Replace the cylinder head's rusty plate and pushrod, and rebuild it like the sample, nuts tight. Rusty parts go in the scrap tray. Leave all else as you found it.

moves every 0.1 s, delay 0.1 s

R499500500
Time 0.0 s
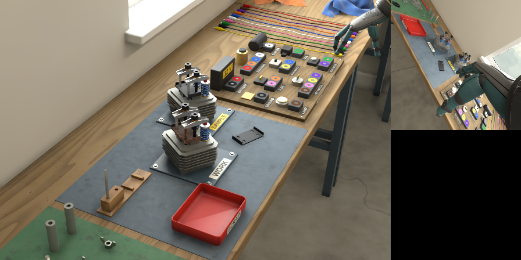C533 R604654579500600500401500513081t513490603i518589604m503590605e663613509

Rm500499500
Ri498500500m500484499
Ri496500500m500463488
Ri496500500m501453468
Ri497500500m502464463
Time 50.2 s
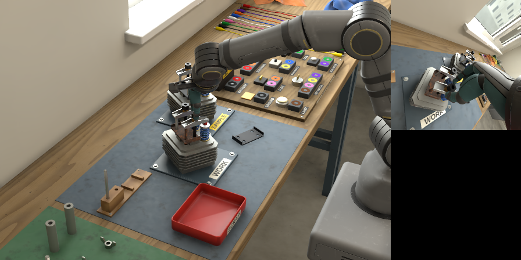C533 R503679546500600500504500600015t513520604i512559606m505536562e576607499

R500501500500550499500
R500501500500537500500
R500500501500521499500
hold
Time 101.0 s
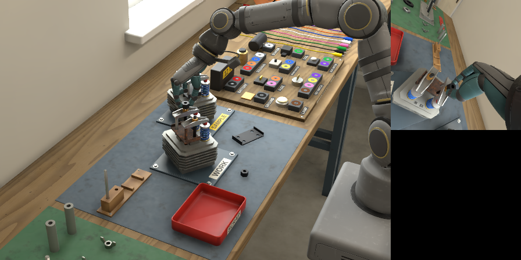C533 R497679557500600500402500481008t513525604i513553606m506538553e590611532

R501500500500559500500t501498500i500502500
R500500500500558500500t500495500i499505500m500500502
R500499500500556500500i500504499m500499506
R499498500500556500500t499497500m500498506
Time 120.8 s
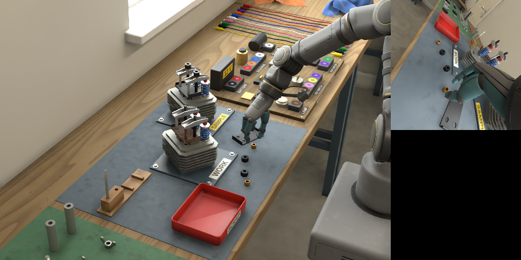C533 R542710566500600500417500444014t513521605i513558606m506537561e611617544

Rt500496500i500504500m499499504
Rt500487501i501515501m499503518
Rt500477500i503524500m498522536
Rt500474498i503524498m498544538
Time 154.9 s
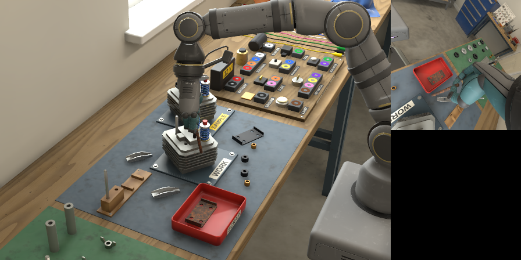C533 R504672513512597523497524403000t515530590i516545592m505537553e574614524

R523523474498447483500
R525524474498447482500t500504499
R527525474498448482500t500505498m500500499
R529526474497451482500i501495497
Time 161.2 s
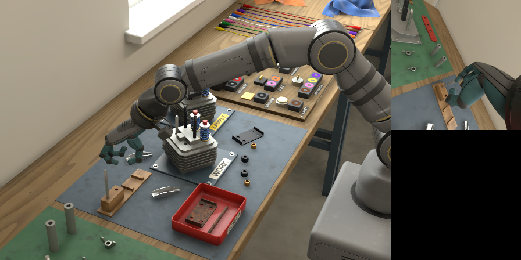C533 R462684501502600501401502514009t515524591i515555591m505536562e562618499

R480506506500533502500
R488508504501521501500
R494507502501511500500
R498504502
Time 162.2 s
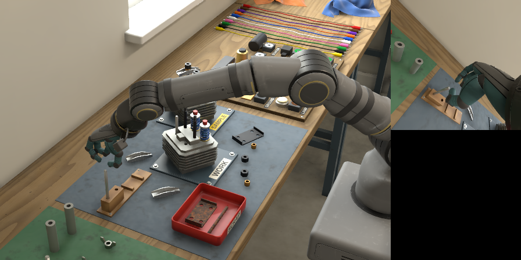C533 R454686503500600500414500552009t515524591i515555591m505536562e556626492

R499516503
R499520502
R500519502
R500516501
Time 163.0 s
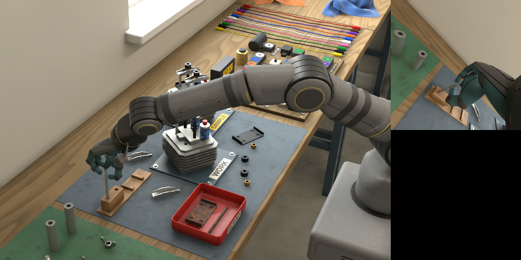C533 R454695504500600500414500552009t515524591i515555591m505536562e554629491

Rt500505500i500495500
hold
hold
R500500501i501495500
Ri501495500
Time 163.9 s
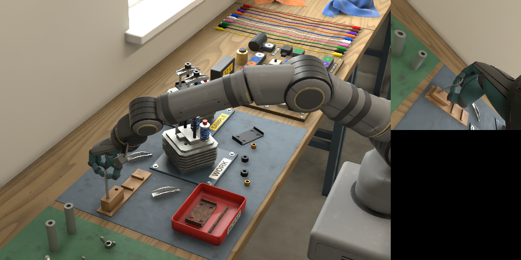C533 R454695504500600500414500552000t515529591i516546592m506536562e554629491

Rt501504497i501496497m500500498
R501495501t501506497m500500497
R501487501t501506497i501495497
R500475500m500500497
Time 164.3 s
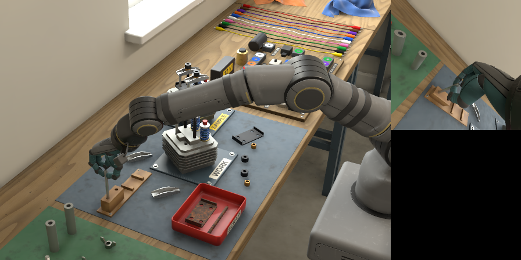C533 R454695504500600500414500552000t515530590i516545591m506536560e554628492

R500466500
R503458504500501500500m500500497
R509454510500504500500
R519455519500507500500
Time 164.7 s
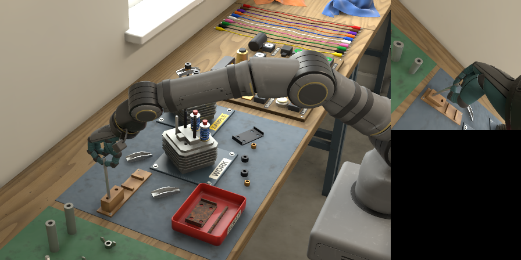C533 R454683504500600501415500552000t515530590i516545591m506537557e557625493

R531458529501511501500i501495497m500500498
R540464538501514501500
R545470543502516501500t500506498i501494497m500500498
R547476546502517500500m500501498
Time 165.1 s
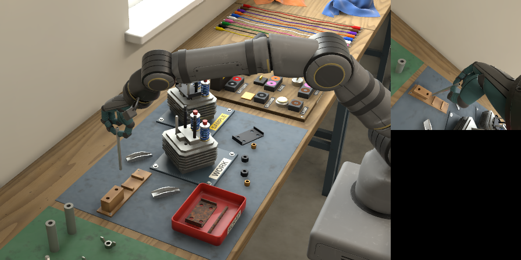C533 R465669514499600501422498563000t515530590i516545591m506537555e567613494

R548480547502518500500
R549484548502519500500
R550488548502519500500
R547493545502517500500
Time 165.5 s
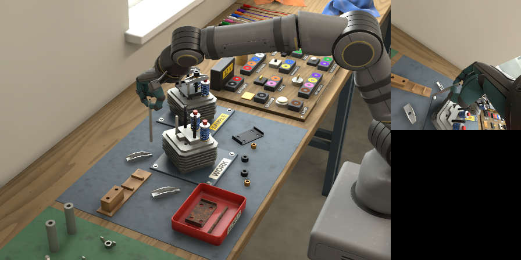C533 R482662529499600504438496578000t514530590i516545592m506538553e579605496

R543499541502516500500
R532507531502512500500
R520516519501508500500
R508523509
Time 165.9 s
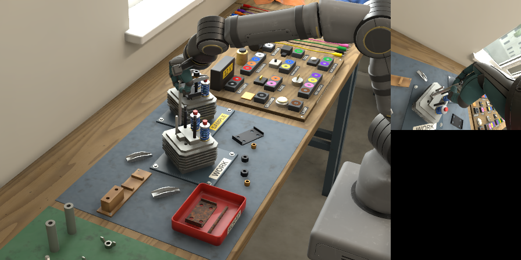C533 R496662542499600506452494588000t514530590i516545592m506538553e586602498

R502528503
R500528502
R500525501
R500518500
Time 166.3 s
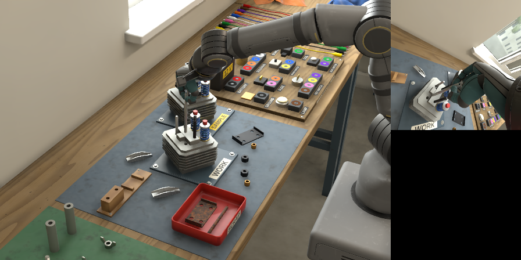C533 R498672543499600506454494589000t514530590i516545592m506538553e584603498

R500511500
R500505500
hold
hold
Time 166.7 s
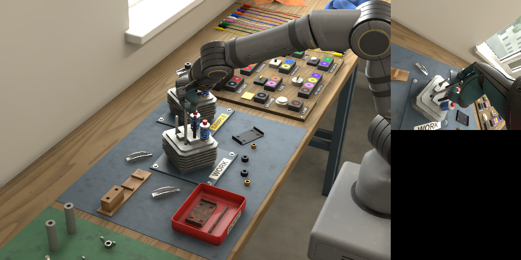C533 R498676543499600506454494589000t514530590i516545592m506538553e583604497

hold
hold
R500500501
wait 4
R500501501499500500500
R500502502
R500503502
R500503501499500500500
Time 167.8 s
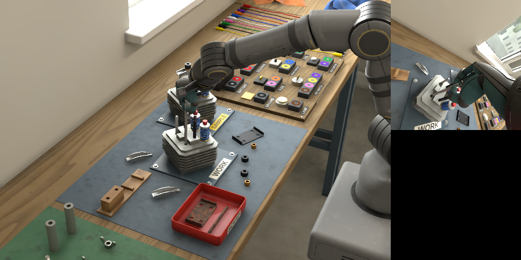C533 R498676544499600506454495589000t514530590i516545592m506538553e583604497

R500504501
R500504501
R500504501
R501504501
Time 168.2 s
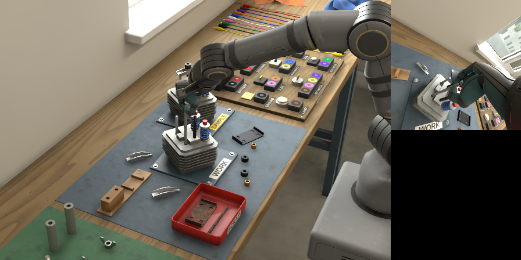C533 R497678544499600505454495589000t514530590i516545592m506538553e582604497

hold
hold
hold
R500505500
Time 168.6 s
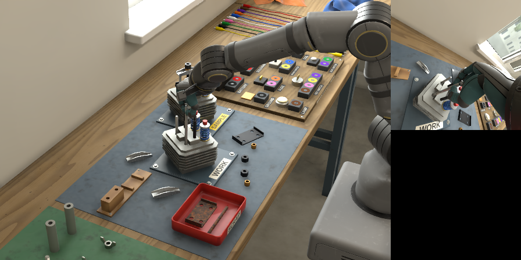C533 R498679544499600505454495589000t514530590i516545592m506538553e582604497

R500511500
R500518500
R500521501
R500523501
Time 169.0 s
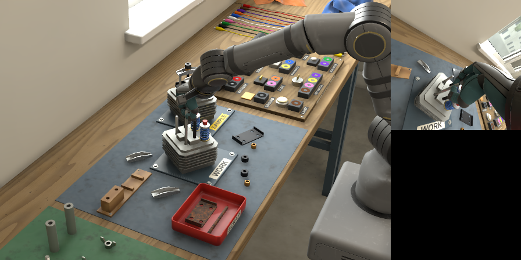C533 R498683543499600505454495589000t514530590i516545592m506538553e580605497

R500523501
R500519501
R500514501
R500508501
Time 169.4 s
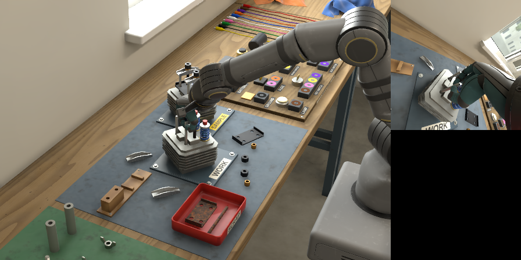C533 R498690544499600505454495589000t514530590i516545592m506538553e577607496

hold
hold
hold
Rt501504498i501495497
R500498500t500501499i500498499
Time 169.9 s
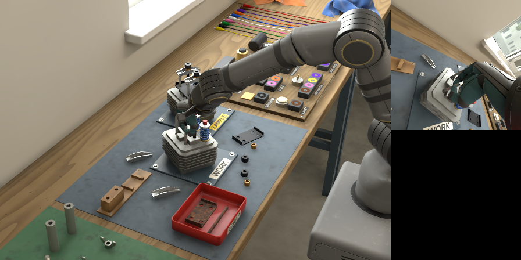C533 R498692544499600505454495589000t514530590i516545592m506538553e576607496

R500497500t500499500i500501500
R500495500t500499500i500502500
R500491501t500498500i500502500
R500484501t500497500i500502500
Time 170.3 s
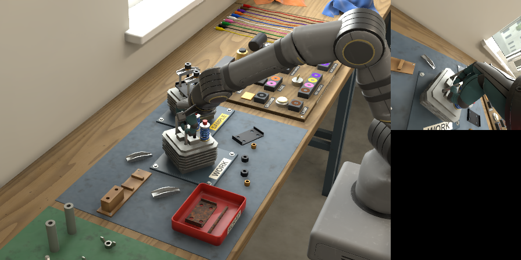C533 R497691543499600505454495589001t514529590i516547592m506538553e577607496

R501475501t500494500i499507500m500500501
R501469501i499508500m500499505
R500470501t500497500m500500505
R500475501m500500505
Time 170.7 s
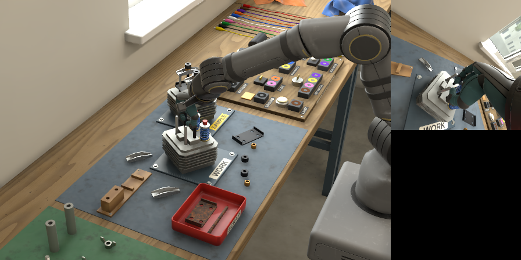C533 R498682544499600505454495589009t514523590i515554592m506537556e581605497

R500485501m500500505
hold
hold
hold
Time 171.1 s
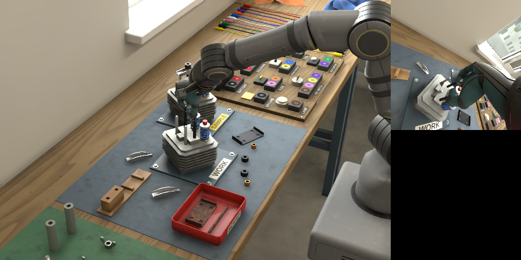C533 R498677544499600505454495589010t514523590i515555592m506537561e583604497

Rm500500501
hold
Rt500500501i500501501
Rt500495507i499508508m499501510
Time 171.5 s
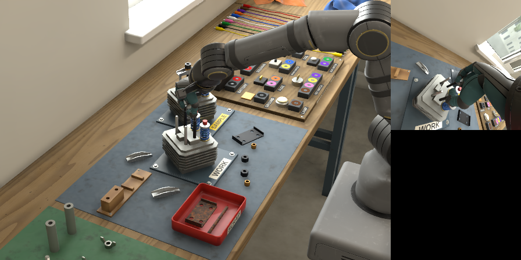C533 R498677544499600505454495589010t514523590i515556592m506537562e583604498

Rt500483514i500520514m498508527
Rt500473513i502527511m498531540
Rt499473506i504524504m499550532
Rm500540516
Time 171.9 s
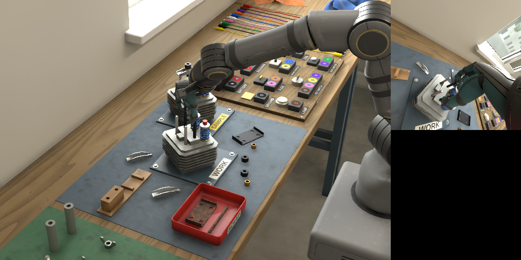C533 R498677544499600505454495589062t514498605i516584606m503563603e583604498

Rt499491498i502505499m500525502
Ri501502499m500511499
hold
hold
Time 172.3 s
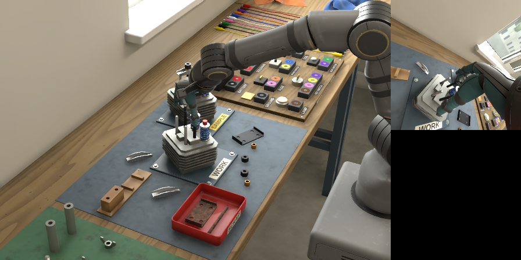C533 R498677544499600505454495589081t513490603i518588604m503589605e583604498

R504496504500504500500i500501500
R509493509499509500500
R520494519498520499500
R531500529497531499500
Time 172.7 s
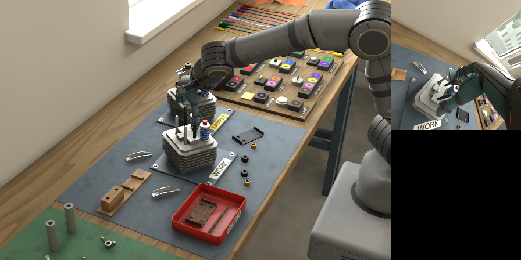C533 R501676546500600504463496593081t513489603i518590604m503589605e583604498

R540508537496540498500
R543513540496543498500
R544519541497544497500
R543523540497543496500
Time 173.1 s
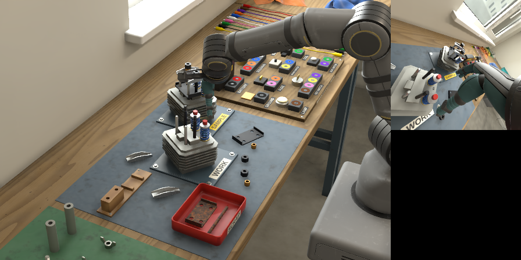C533 R515680559502600498511501599081t513489603i518589604m503589605e579605499

R542528539498542496500
R541532537498541496500
R538537535498538495500
R535541532498535495500
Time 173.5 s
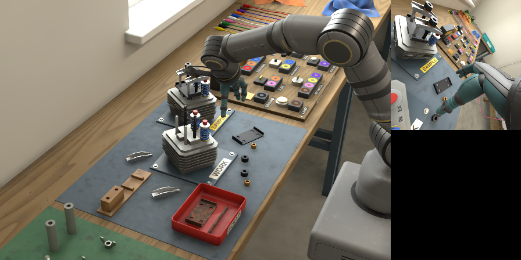C533 R530690571505600494558502581081t513489603i518589604m503589605e569612504

R528545526499528496500
R521545520500521497500
R513538512500512498500
R507527506500506499500
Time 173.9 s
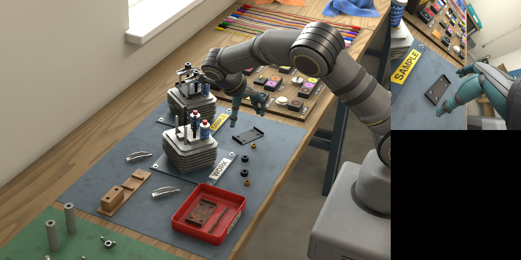C533 R539706578508599490579500561081t513489603i518589604m503589605e560622511

R503515502
R501507501
hold
hold
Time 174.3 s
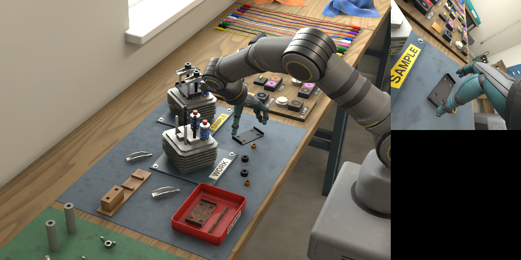C533 R539710579508599490580500560081t513489603i518589604m503589605e558624512

hold
R500505500500501500500
R501511500
R501516501
R501516501
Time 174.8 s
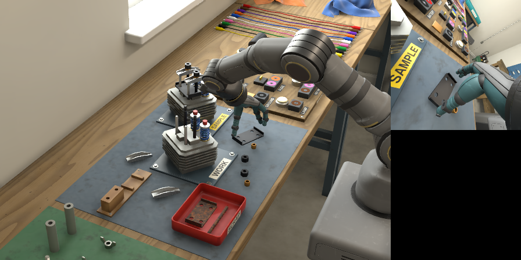C533 R539712579507599490580500559081t513489603i518589604m503589605e557625512

R500511501
R500506500
R500501500
hold
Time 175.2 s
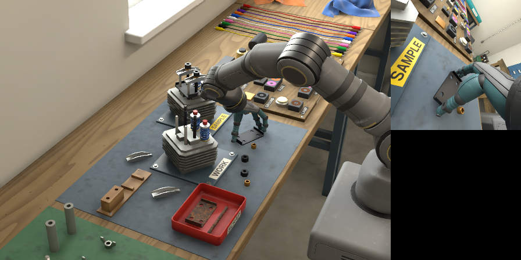C533 R539716579507599490580500559081t513489603i518589604m503589605e556627513

hold
Rt500502501i500497501m500497500
Rt500505501i500495501m500495500
Rm500494500
Rt500505501i500494500m500494500
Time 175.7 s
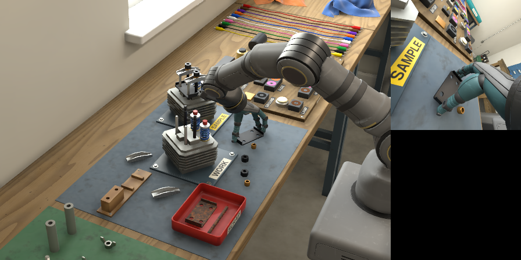C533 R540716579507599490580500560081t513492604i518585605m503585605e556627513

Rt500499500i500499500m500494500
Rt500504501i500497501m500498500
Rt500514503i500492502m500497501
Rt500523503i500486502m500494500
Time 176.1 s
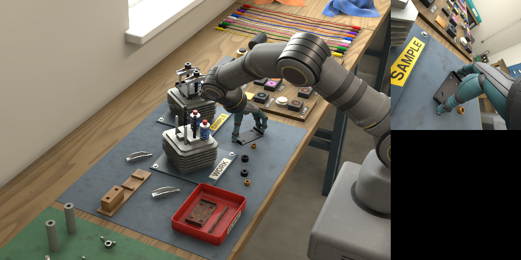C533 R540716579507599490580500560077t513493604i518583605m503583605e556627513

R500498501t500523503i499485502m500492501
R500492501t500523503i499483501m500490500
R499483500500499500500
R496469497500496500500
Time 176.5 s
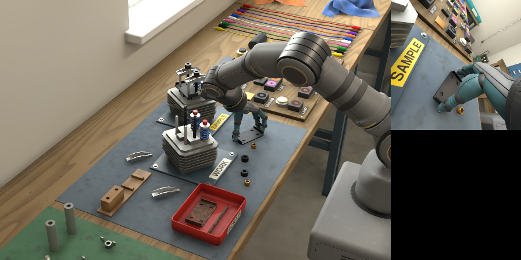C533 R539714579507599490580500560075t513494605i517581606m503582605e557626512

R490457492500490501500t500525503i500485501m500492500
R481449486500482501500
R474448480501474502500
R467451475501468501500
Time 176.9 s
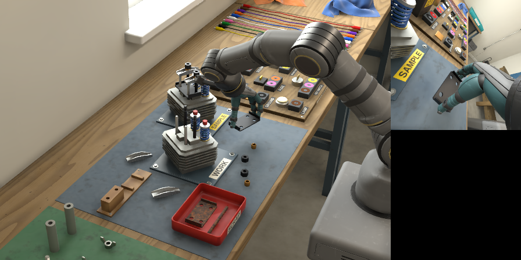C533 R534698575508599492568500573075t513494605i518581605m503582605e563617507

R462456472501463501500
R458461470501459500500
R456464468501457501500
R454468466500455500500
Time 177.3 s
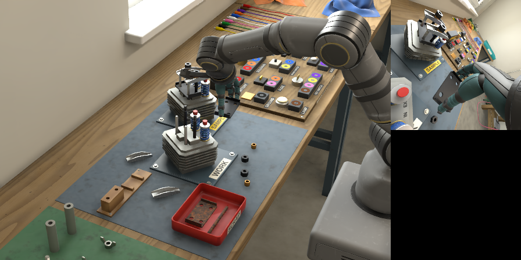C533 R520683565509600498527500596075t513494605i518581605m503582605e573609500

R453472465500454499500
R454479466500455498500
R457485469500458499500
R467494476500467499500t501524503
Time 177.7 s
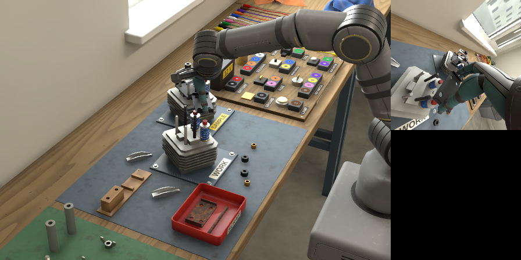C533 R503675554511599504473500596075t513494605i518581605m503582605e578606499

R478500484500478499500
R489504492500489499500
R495503497500495500500
R498501500
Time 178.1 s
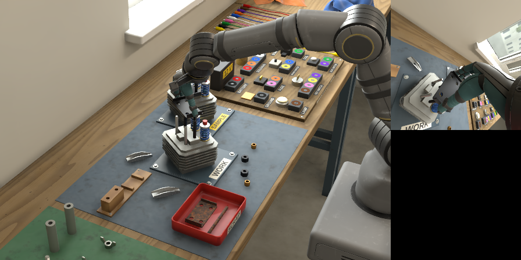C533 R497676549511599506454500589075t513494605i518581605m503582605e577606499

R500500501
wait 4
R500500501
R499501502500500499500
R499503502
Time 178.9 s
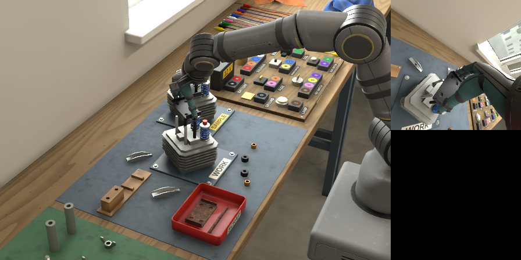C533 R497676550511599506454500589075t513494605i518581605m503582605e577606499

R499504502
R500505501500500499500
R500506501
R500506501
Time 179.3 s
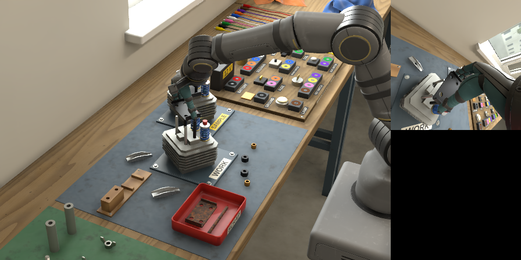C533 R497678550512599506454500589075t513494605i518581605m503582605e576607499

R500506501
R500506501
R500506501
R500507500
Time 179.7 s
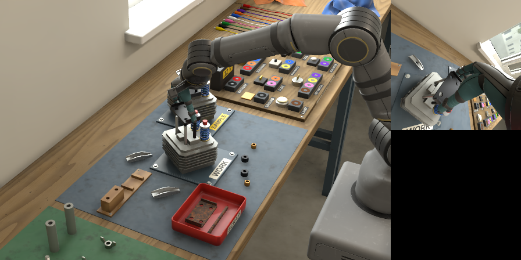C533 R497680550512599506454500589075t513494605i518581605m503582605e575608499

R500506500500501500500
R500506500
R500506501
R500506501
